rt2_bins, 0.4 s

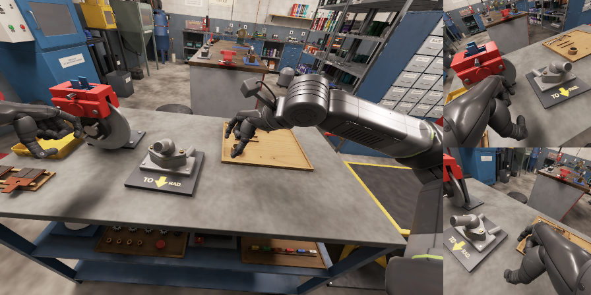R 494 -242 161, 10 38 -92, 97 -24 1, 46, tips 15 4 123, 15 88 123, 6 43 75, -10 40 66, -21 39 60. L 613 140 159, -21 -35 -91, -85 53 0, 32, tips 16 -15 108, 16 -79 109, 6 -44 74, -10 -40 66, -22 -39 60. Base. Head -26 28. Camera 186 -41 437, 68 -38 -62, -42 -90 9

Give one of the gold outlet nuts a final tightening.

0 168 177 122 84 132 159 195 129 141 115 130 115 119 128 128 128 128 128 128 128 128 128 129 129 128 128 128 128 171 128 128 128 128 128 128 128 128 128 128 128 128 128 128 128 128 128 128 128 128
